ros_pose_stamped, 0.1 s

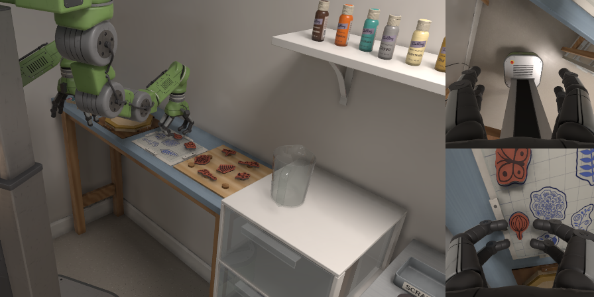R 580 -224 23, 0 0 -100, -81 59 0, 37, tips 19 -25 131, 18 28 130, -18 24 131, -18 -25 131. L 315 46 149, 0 0 -100, 0 -100 0, 126, tips 18 74 147, 18 -74 147, -18 -74 147, -18 74 147. Base. Camera -806 -842 784, 84 26 -47, 33 -94 7
right_pose: {position: {x: 0.5796, y: -0.2238, z: 0.0230}, orientation: {x: 0.451, y: -0.892, z: 0.001, w: 0.000}}
right_gripper: {position: 0.0366}
right_thumb: {thumb_x: 0.0185, thumb_y: -0.0250, thumb_z: 0.1308}
right_index: {index_x: 0.0184, index_y: 0.0276, index_z: 0.1303}
right_middle: {middle_x: -0.0184, middle_y: 0.0243, middle_z: 0.1307}
right_ring: {ring_x: -0.0184, ring_y: -0.0245, ring_z: 0.1307}
left_pose: {position: {x: 0.3148, y: 0.0462, z: 0.1487}, orientation: {x: -1.000, y: 0.000, z: 0.001, w: 0.000}}
left_gripper: {position: 0.1261}
left_thumb: {thumb_x: 0.0184, thumb_y: 0.0740, thumb_z: 0.1466}
left_index: {index_x: 0.0184, index_y: -0.0741, index_z: 0.1465}
left_middle: {middle_x: -0.0184, middle_y: -0.0741, middle_z: 0.1465}
left_ring: {ring_x: -0.0184, ring_y: 0.0741, ring_z: 0.1465}
base: {forward: 0.0000, left: 0.0000, turn_left: 0.000}

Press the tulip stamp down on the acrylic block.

right_pose: {position: {x: 0.5795, y: -0.2242, z: 0.0222}, orientation: {x: 0.451, y: -0.892, z: 0.001, w: 0.001}}
right_gripper: {position: 0.0218}
right_thumb: {thumb_x: 0.0185, thumb_y: -0.0185, thumb_z: 0.1308}
right_index: {index_x: 0.0184, index_y: 0.0176, index_z: 0.1303}
right_middle: {middle_x: -0.0184, middle_y: 0.0191, middle_z: 0.1306}
right_ring: {ring_x: -0.0184, ring_y: -0.0173, ring_z: 0.1307}
left_pose: {position: {x: 0.3150, y: 0.0463, z: 0.1486}, orientation: {x: -1.000, y: 0.000, z: 0.001, w: 0.001}}
base: {forward: 0.0001, left: -0.0002, turn_left: 0.000}
